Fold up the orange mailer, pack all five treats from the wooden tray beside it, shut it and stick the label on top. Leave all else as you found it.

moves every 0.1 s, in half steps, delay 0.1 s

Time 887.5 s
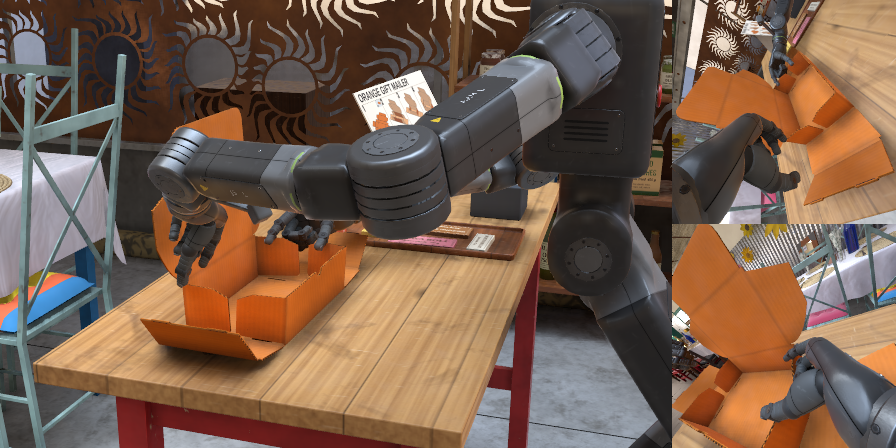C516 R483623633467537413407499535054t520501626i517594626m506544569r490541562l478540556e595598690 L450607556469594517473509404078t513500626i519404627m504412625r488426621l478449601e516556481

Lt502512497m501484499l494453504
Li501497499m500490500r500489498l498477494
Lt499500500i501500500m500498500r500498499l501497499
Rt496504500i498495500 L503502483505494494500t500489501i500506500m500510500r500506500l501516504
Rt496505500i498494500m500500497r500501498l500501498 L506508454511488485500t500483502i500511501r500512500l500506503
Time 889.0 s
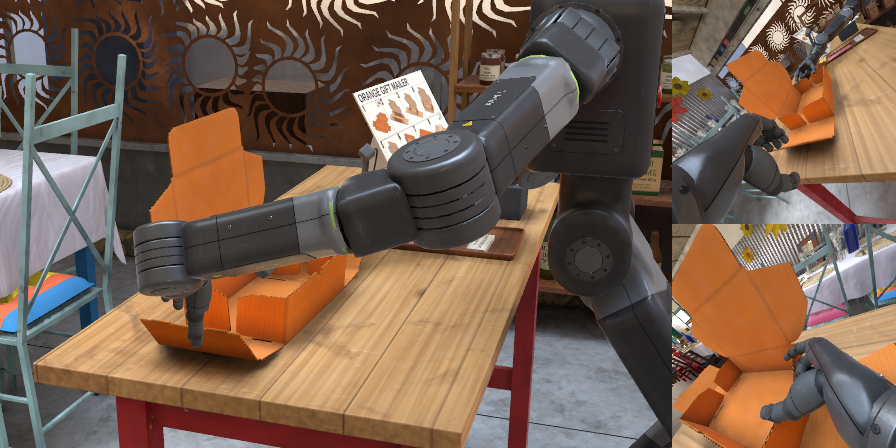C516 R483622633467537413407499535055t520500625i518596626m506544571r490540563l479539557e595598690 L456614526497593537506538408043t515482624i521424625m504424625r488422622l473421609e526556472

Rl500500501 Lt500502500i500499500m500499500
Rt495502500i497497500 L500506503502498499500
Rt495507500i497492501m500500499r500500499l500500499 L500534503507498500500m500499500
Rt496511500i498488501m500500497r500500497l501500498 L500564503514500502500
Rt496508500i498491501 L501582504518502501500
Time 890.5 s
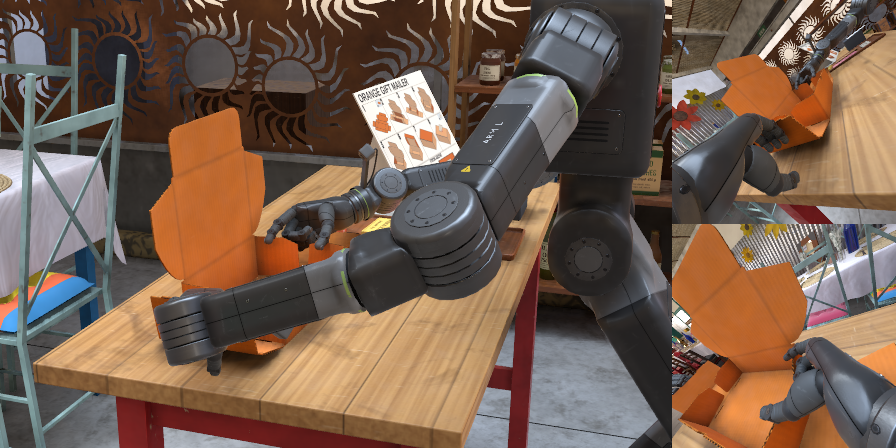C516 R483623633467537413406499535056t520499625i518595626m506544571r490541563l479539557e595598690 L460628539496585552506553415045t515484624i521424625m504423625r488422622l473421609e529571478

Rr500499501 L514482539
Rm500500501r500500501l500500501 L511490529
Rt495502500i497497500 L503496515
Rt495506500i497492501m500500499r500501499l500500499 L501498504
Rt495508500i497491501m500500497r500500497l500500497 Li501497500
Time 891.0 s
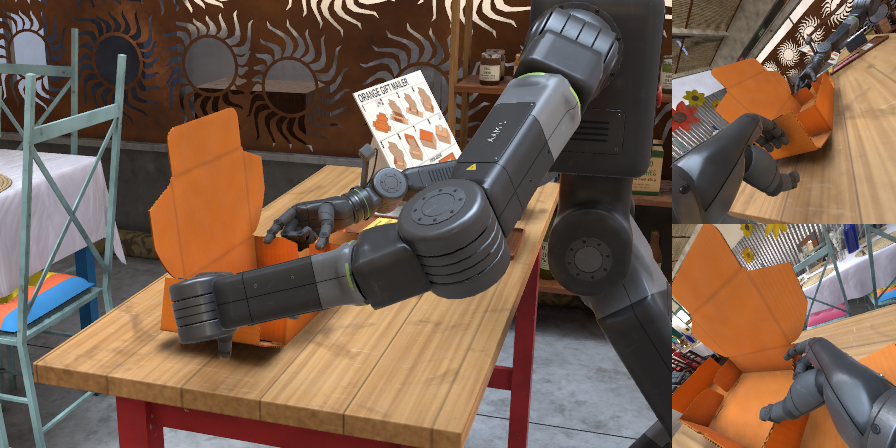C516 R483623633467537413406499535053t520501625i518594626m506544572r490541564l479539558e595598690 L462625544496585552506553415044t515484624i521425625m504423625r488422622l473421609e530570477

Rt495504500i498495500 Li501497501
Rt495499500i498500500m500500497r500500497l501501498
Rt495497500i498503500m500500497 Li500497501
Rt495496500i498504500m500500499l500500499 Li500496500
Rt495494499i498505499m500500502r500500502l500500502 L500500503500500500500
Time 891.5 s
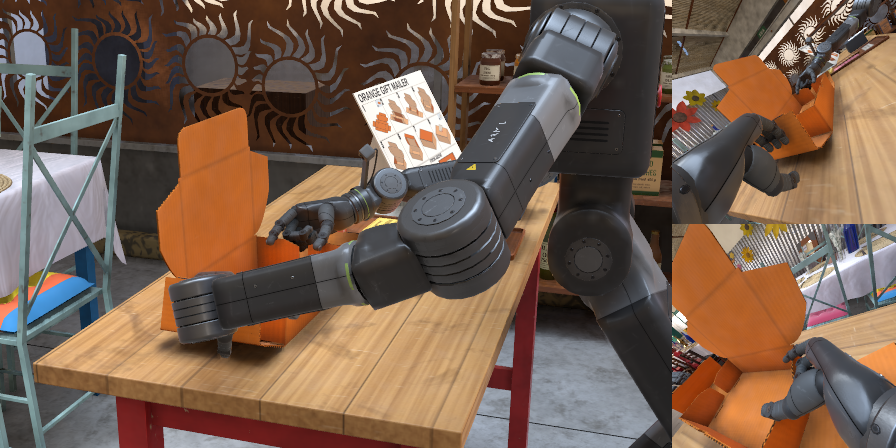C516 R483623633467537413407499535051t520502626i517592627m506544567r491541560l479540555e595598690 L462625544496585553506553415045t515483624i521425626m504423625r488422622l473421609e530570477

Rt495491499i498507499m500500506r500498503l501498503
Rt495492499i497507499m500500506r500498503l501498503
Rt494493499i497505499r500500502l500499502 Li500496500
Rt493496499i496503499r500500502
Rt495502500i497498500r499501502l500501501
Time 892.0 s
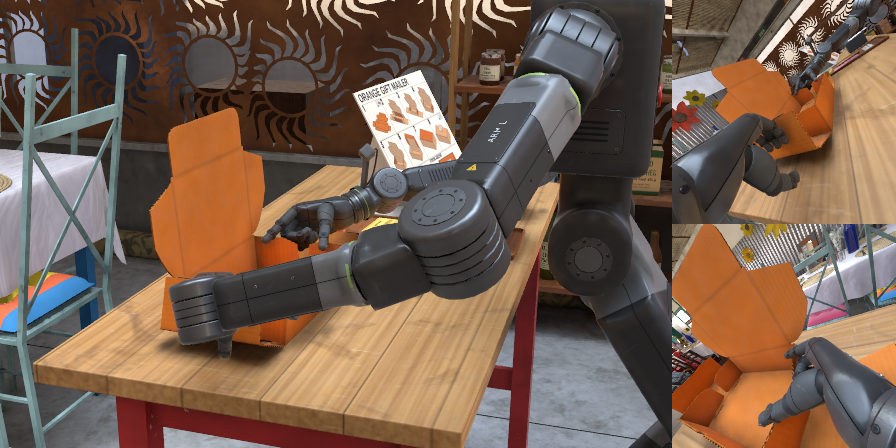C516 R483622633467537413406499535065t519493625i518601625m506544574r491539564l479538558e595598690 L462625544496585553506553415045t515483624i521423625m504423625r488422622l473421609e530570477

Rt496510502i498491502m500500497r499501499l500501499 Li501496501
Rt496515503i498485503r500500497l501500497
Rt496512502i498490502m500500497r500500497l501500497
Rt496506500i498496500m500500497r500500497
Rt497505500i498495500m500500497r500500497l500501498 Li500497500
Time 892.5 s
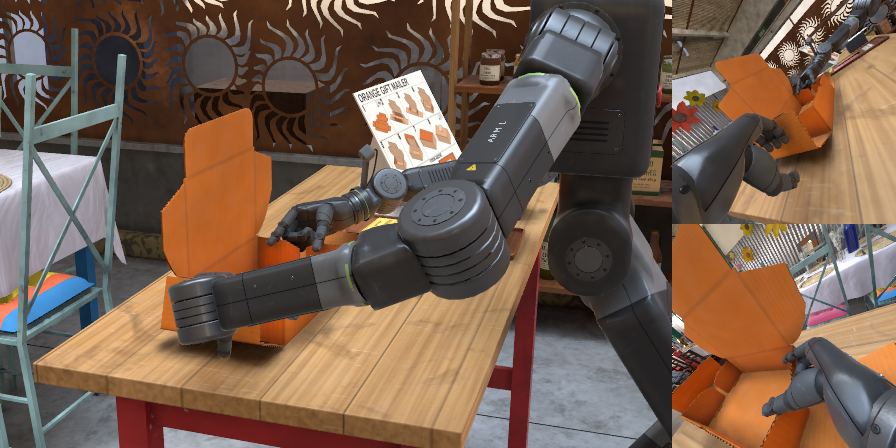C516 R483623633467537413407499535046t519506627i518589628m506544570r490540562l479539556e595598690 L462625544496585553506553415046t515483624i522423626m504423625r488422622l473421609e530570477

Rm500500497l500500498
Rt496500500i498502500m500500497r500501497l500501498
Rt496495499i499508499m500500497l500501498 Li500497500
Rt496494499i499510499m500500497r500501498l500501498
Rt496494499m500500497r500501498 Li500498500
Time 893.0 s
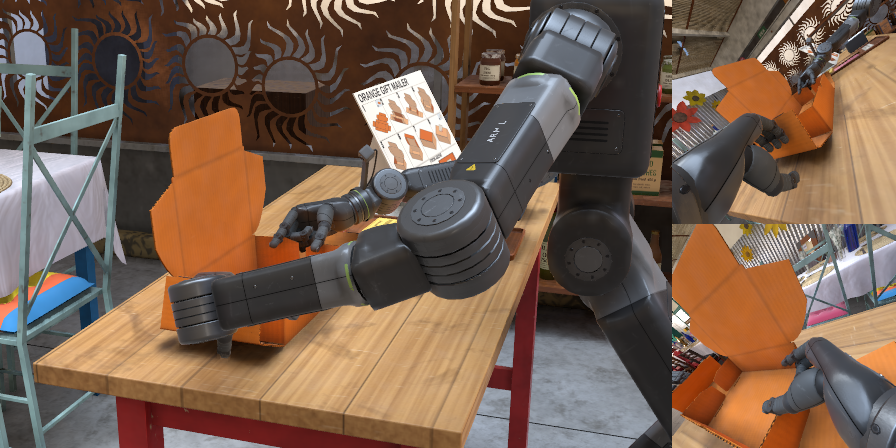C516 R483623633467537413406499535045t520505627i517587628m506544566r490541558l479540552e595598690 L462625544496585553506553415046t515483624i521422625m504423625r488422622l473421609e530570477

Rt496495499i499506499m500501498l500501499
Rt495495499i498506499m500500499r499502500l500501500
Rt495495499i498506499m500500501r499501501l500500501
Ri498505499m500499503r500500502l501499502
Rr500499503l501499502 Li500498501
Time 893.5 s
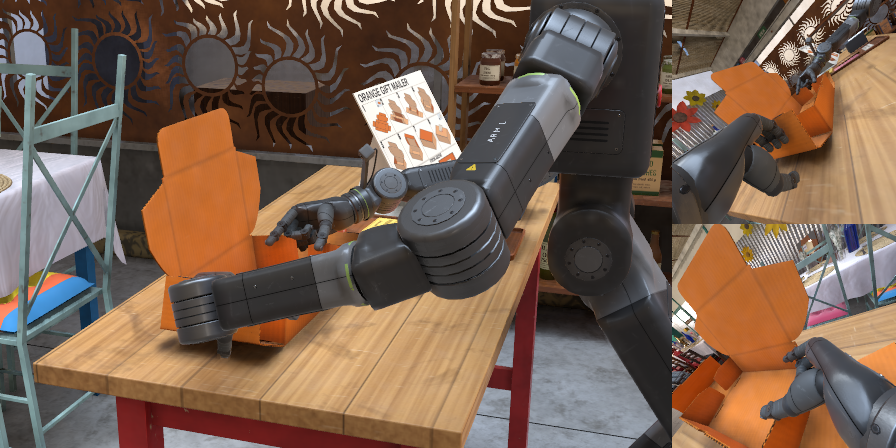C516 R483623633467537413406499535054t520500626i517593627m506544565r490542558l478541553e595598690 L462625544496585553506553415046t515483624i521423625m504423625r488422622l473421609e530570477

Rt495499499i498502499
Rt495500500i498500500r500500501
Rr500501499 L499492513500504500500i500498500
Rt495498500i498503499 L497478527500510500500
Rt495499500 L495470541500516500500
